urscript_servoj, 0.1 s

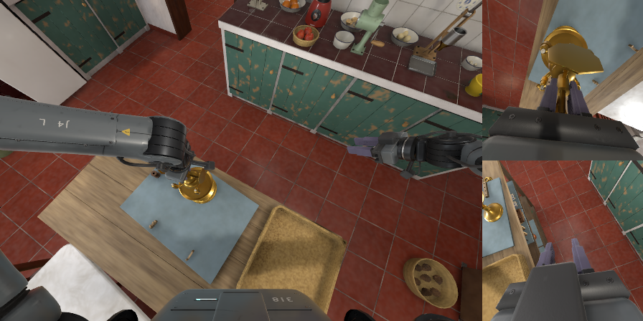R joints 49 93 -55 113 -47 15 70, 470 -404 343, 45 46 -77, 71 -70 0, 36. L joints 122 27 -130 127 -66 7 -103, 383 202 301, 5 20 -98, -97 25 0, 26. Torso joints 595. Base. Head 0 69. Camera 216 0 852, 36 0 -93, 0 -100 0
servoj([0.8567, 1.6207, -0.9578, 1.9700, -0.8169, 0.2657, 1.2208]) # right
rq_move(157) # right
servoj([2.1367, 0.4704, -2.2713, 2.2234, -1.1532, 0.1213, -1.7970]) # left
rq_move(186) # left
set_torso([0.595])
set_base([0.000, 0.000, 0.0000])
set_head([-0.0009, 1.1990])

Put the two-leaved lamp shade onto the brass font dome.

servoj([2.1366, 0.4694, -2.2709, 2.2233, -1.1531, 0.1215, -1.7960]) # left
rq_move(151) # left
set_base([0.000, 0.000, -0.0002])
set_head([0.0012, 1.1975])
